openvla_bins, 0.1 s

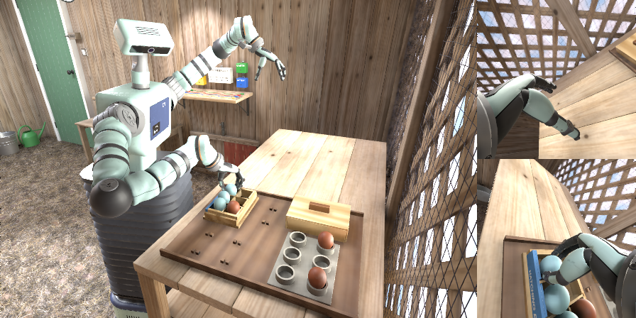R -27 97 945, 3 88 48, 93 -20 30, 33, tips 13 16 104, 18 61 105, 3 62 105. L 119 -311 1042, 3 90 43, -99 -3 13, 81, tips 13 10 103, 18 -89 104, 3 -90 105. Base. Camera 550, -2 -91 -42

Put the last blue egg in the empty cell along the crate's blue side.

128 129 128 128 128 128 58 128 128 128 128 128 128 128 128 128 128 128 128 128 128 128 255 128 128 128 128 128 128 128 128 128 128 128 128
